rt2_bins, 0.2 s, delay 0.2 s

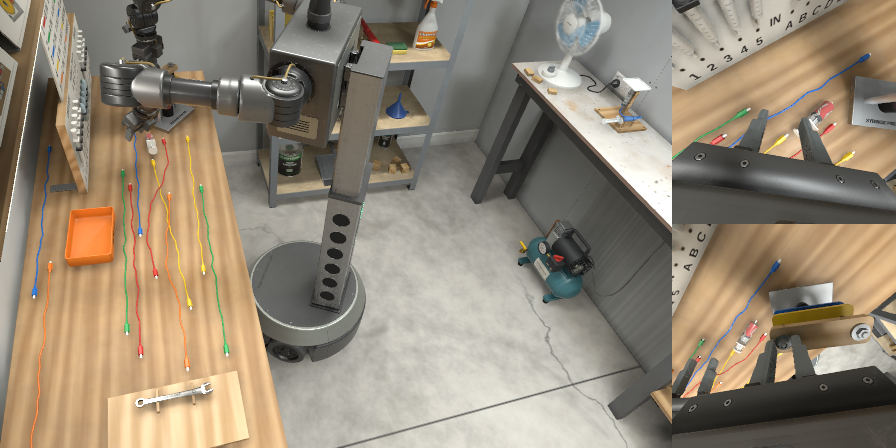R 633 -97 1065, 0 0 -100, -9 -100 0, 22. L 600 118 974, 45 -12 -88, -26 -97 0, 43. Base. Camera -222 1304 2050, 7 -68 -73, -97 -22 12

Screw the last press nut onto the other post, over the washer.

0 128 128 128 128 128 205 209 128 128 128 128 128 128 155 128 128 128
